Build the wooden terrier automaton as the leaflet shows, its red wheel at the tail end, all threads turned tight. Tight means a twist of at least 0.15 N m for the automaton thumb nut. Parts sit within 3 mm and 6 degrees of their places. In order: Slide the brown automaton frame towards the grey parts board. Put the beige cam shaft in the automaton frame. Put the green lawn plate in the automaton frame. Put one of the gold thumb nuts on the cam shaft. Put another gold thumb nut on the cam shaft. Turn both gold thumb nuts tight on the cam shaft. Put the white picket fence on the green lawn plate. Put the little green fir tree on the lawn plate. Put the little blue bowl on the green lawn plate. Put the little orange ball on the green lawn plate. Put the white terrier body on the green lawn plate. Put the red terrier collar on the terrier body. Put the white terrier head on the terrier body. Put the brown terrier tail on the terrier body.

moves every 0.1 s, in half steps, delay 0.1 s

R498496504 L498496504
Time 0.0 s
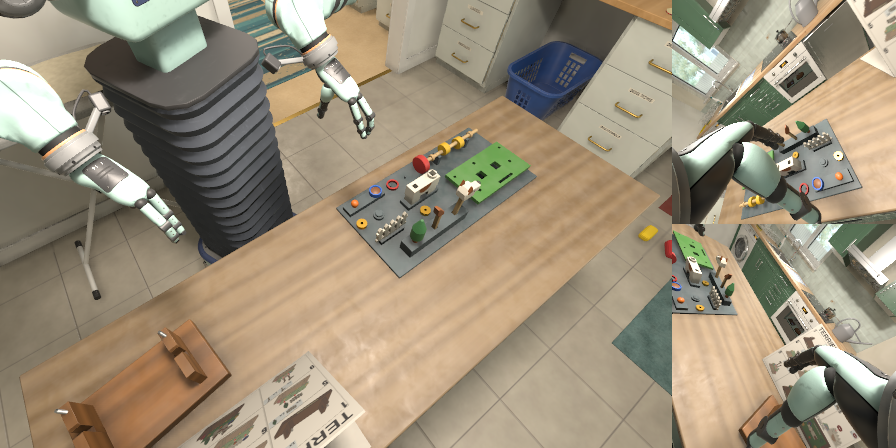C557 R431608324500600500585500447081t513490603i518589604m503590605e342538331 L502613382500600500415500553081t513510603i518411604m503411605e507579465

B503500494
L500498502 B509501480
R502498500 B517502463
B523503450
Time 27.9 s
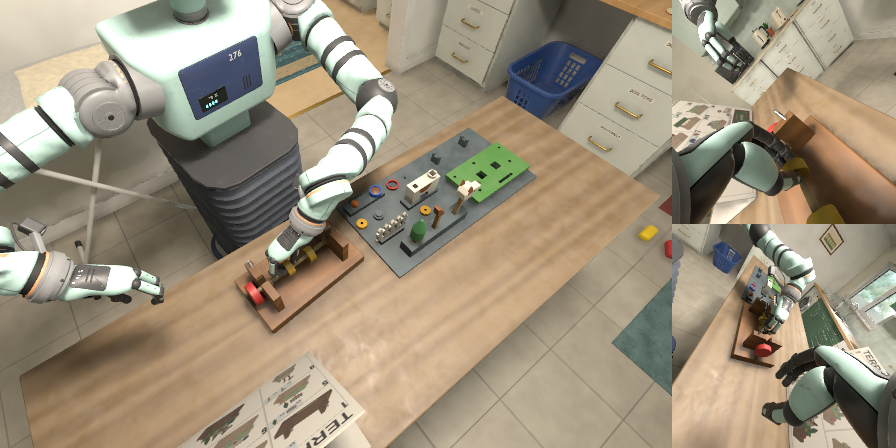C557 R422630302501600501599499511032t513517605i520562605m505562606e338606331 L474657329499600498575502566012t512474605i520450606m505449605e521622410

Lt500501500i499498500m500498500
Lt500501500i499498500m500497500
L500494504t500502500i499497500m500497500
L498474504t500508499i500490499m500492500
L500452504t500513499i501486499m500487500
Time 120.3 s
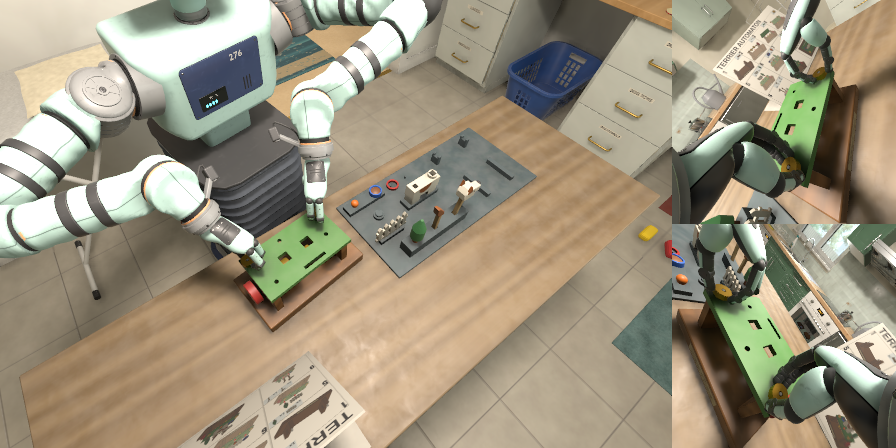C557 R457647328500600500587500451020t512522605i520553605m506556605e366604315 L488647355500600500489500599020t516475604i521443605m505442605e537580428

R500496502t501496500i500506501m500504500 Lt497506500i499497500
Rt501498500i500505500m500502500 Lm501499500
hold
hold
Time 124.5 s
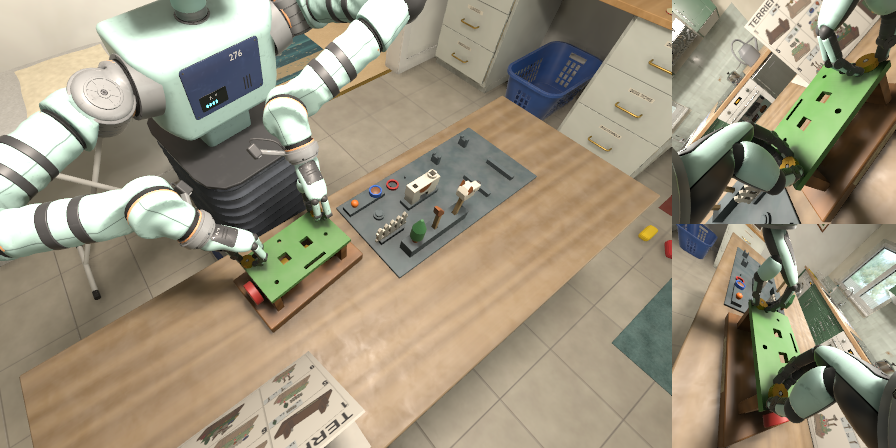C557 R457647327501600500599500488015t512525604i519551604m505554605e361602317 L488647355500600500452500588012t520470603i520446604m504445604e529575421

Lm501514494
Rt503517495m499489496 Lt491477489i498512496
Rt503518494m499488495 Lt490478489
Rt504520494i499494498 L500494504500502500500
Rt502510497i500497499m500494497 Lt495489495i500506498m501507497
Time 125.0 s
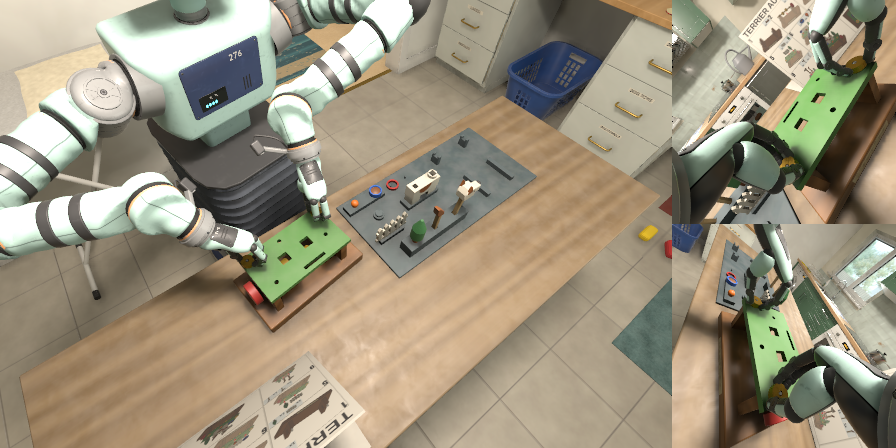C557 R457647327500600500599500486016t512524604i519551604m505554605e361602317 L488647355500600499453501588012t520470603i519446605m504445604e530575421

Rt500500499i500501500m501500500 L500496504t501500500i500501500m500501500
Rt500499500m500501500 Lt500501500i500499500m500499500
Rt500499500i500502500m500502500 Lt499501500i500499500m500498500
Rt500499500i500502500m500502500 Lt498501500i500499500m500497500
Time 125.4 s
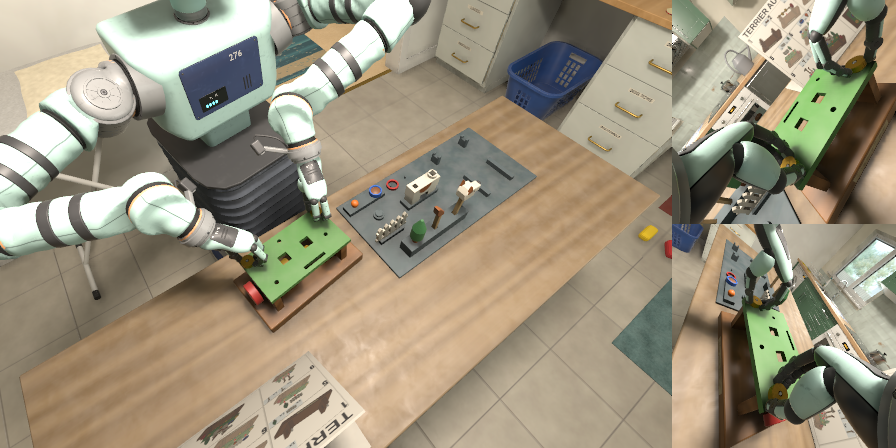C557 R457647327500600500599500486020t511522604i519552604m505555606e361602317 L488647355500600499454501589015t522471603i520444605m503444605e530575421

Rt500498500i500503500m500503500 Lt498502500i500498500m500497500
R500498504500502500500t501496500i500505501m500504500 Lt498504500i500497500m500496500
Rt501497500i500505501
Li500499500m500499500
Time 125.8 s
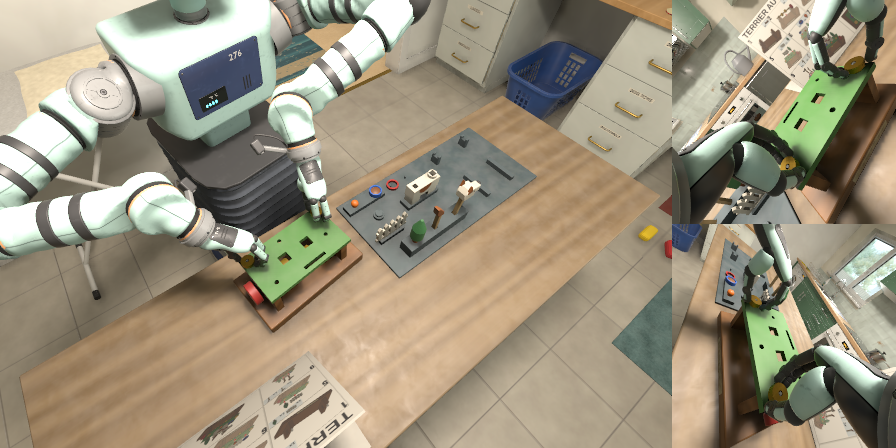C557 R457647327500600500599500485027t512519604i520557605m505560606e361602317 L488647355500600499454501589022t520475603i520441605m503439605e530575422

Ri500502500 Lt498504501i500501500m501502500
Ri500502500 Lt496505501i500501500m501502500
Lt495505501i500499500m502501500
Lt495503500
Lt497502500
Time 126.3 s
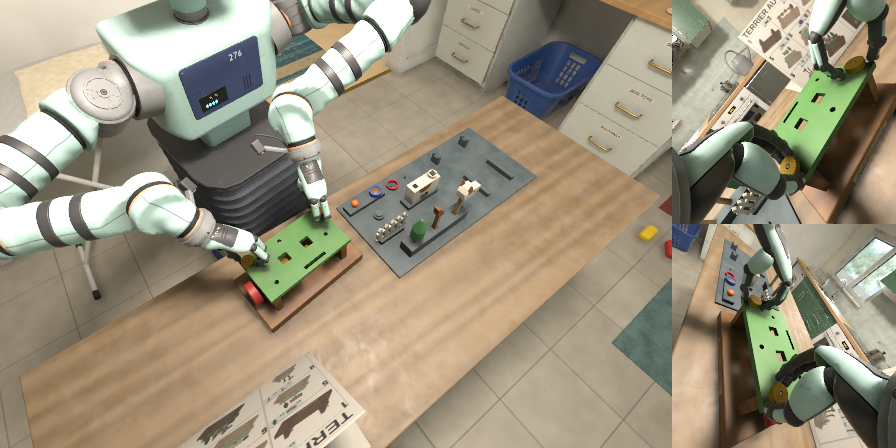C557 R457647327500600500599500485029t512518604i520560605m505560606e361602317 L488647355500600500454501589027t516480604i520441605m505441605e530575422

L500496504
hold
hold
R498496502498460500500 L500496502500468500500
R498496502498420502500e510522497 L500496502500434500500
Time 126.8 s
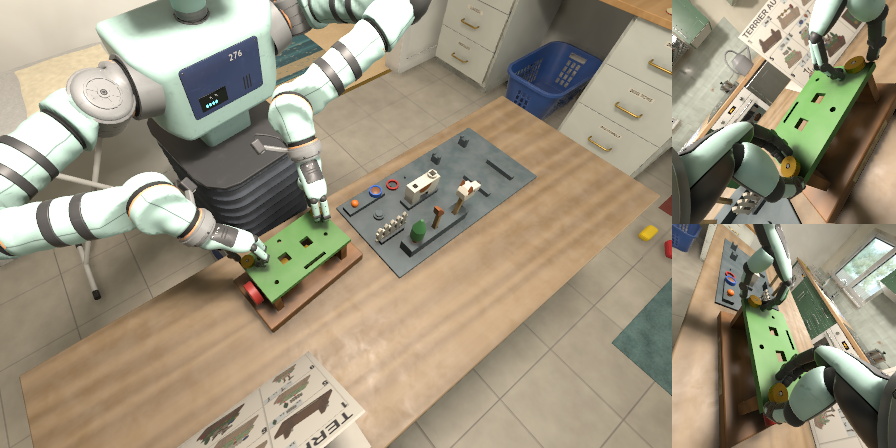C557 R457647327500600500600500490029t512518604i520560605m505560606e361602317 L488647355500600500451500587028t514481604i520440605m505440605e528573420

R498498500500408500500 L498496500500424500500m500499500
R498498500502412498500 L498498500500422500500t499500500
R500496502500446498500 L500498502500420500500
R502494504500482500500 L500496504500426500500
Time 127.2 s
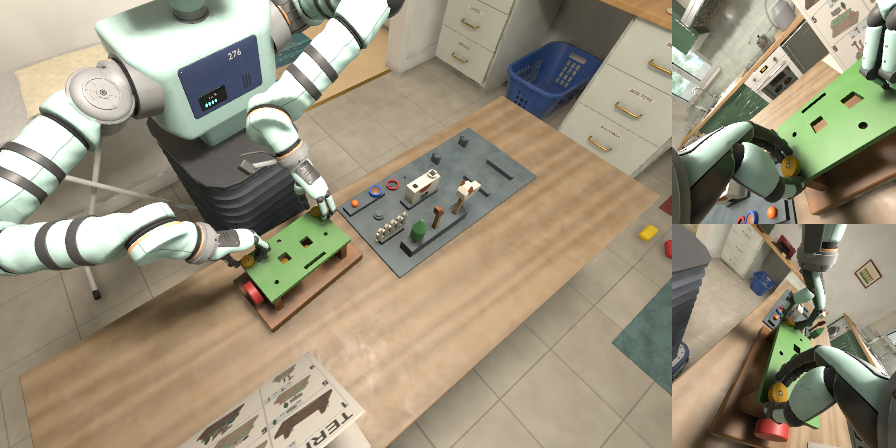C557 R456647327501600500585499552029t512518604i520560605m505560606e366608315 L488647355500600500411500546029t513481604i520440605m505440605e512565410

R501496506 L500494504500456498500
L500496504500486498500
L500496504
hold
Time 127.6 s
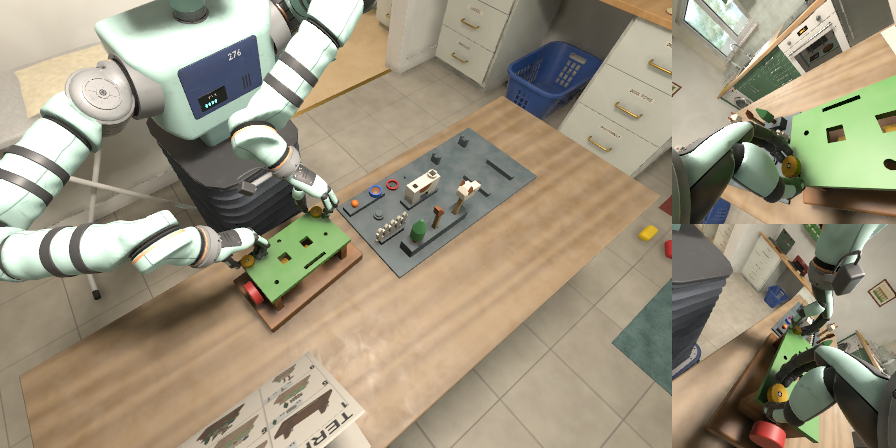C557 R457647327500600500584499555029t512518604i520560605m505560606e366609315 L488647355500600500402500519029t513481604i520440605m505440605e506564408

Rt501502500i500497500m500497500 Lt500498500i500501500m500502500
R500496500500498500500t501504500i500495500m500494500 L498498502500498500500t500496500i500504500m500504500
R500496500
R500496502498498500500t500504500i500495500m500494500 Lt500497500i500504500m500504500
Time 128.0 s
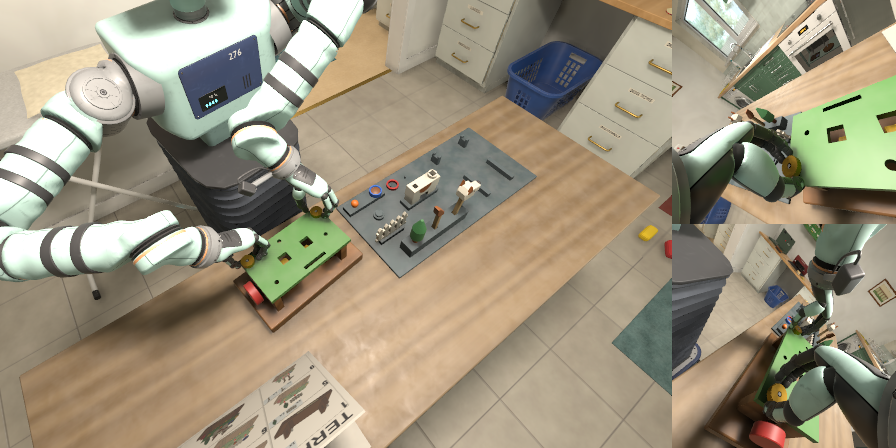C557 R457647327500600501583499556024t513521604i520557605m505557606e366609315 L488647355500600500402500519025t513479604i520442605m505442605e505564408

Rt500499500i501500500m500499499 Lt500497500i500499500m500499500
R500498504500502500500t501511497i500495498m500495497 L498498504m500499500
Rt503527490i498488496m499488494 Lt500497500
R498496502t505539479i497481492m499482490 L498496504500502500500t500499500i499502500m500502500
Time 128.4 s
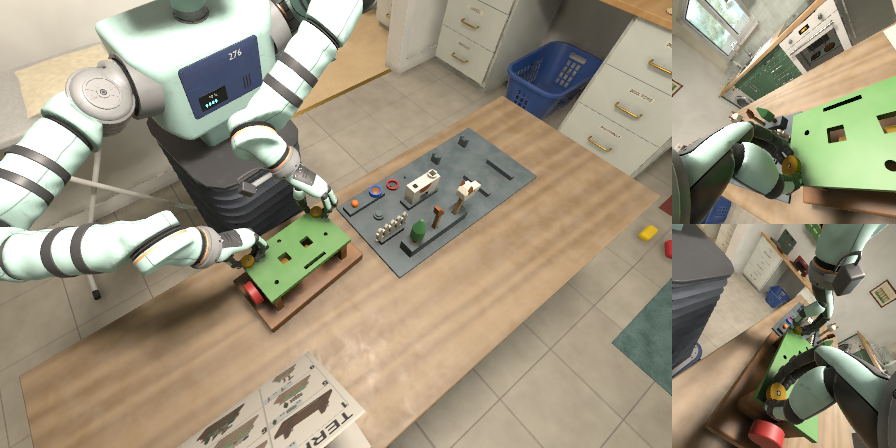C557 R457647327500600500583500555018t513522604i520553604m505553604e366609315 L488647355500600500402500519022t513476604i520441605m505442605e505564408

R500496502500504500500t505537480m499482490 L500496504500506500500t501486495i499509498m500509497
R502496504500520500500t504537480i498482493m499479490 L500498504500526500500t503474488i498516495m499515494
R502496504500538500500t504536481i498483493m498480490 L500498504500546500500t503472487i498517495m499515493e552520519
R502496504498546500500t504534483i497485494m498481491 L498496502498556500500
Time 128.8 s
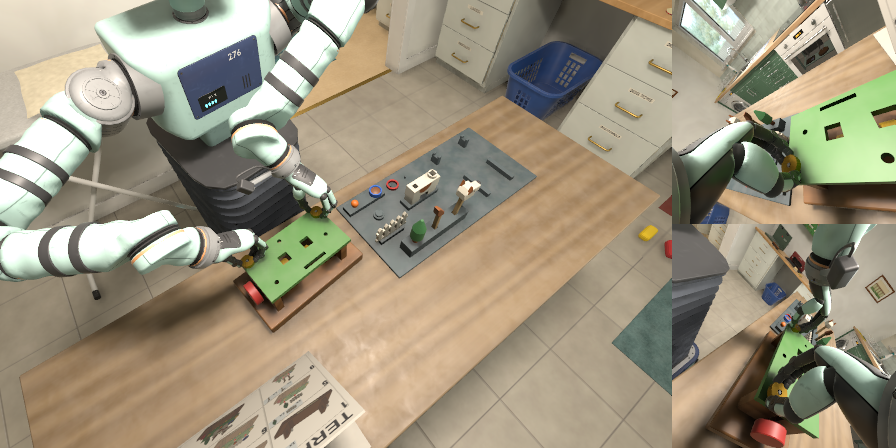C557 R456647327500600500589500546014t513525604i521550604m506554605e364607316 L487647355501600500406501533016t514472603i520443605m505444605e511565410

R502496502500546500500t505530486i496490496m499484493 L500496502498558502500t501477490i498515496m500512495
R500496502500546500500t506524491i498494498m498487495 L500496502500558502500t500476489i498516495m501513495
R500496502500548500500t507519494i499497499m498490496 L498496500500558500500t498474486i497519493m501515493
R500496502500548500500t507514496i499499499m498491497 L496496500500556500500t497471484i497520492m501515493
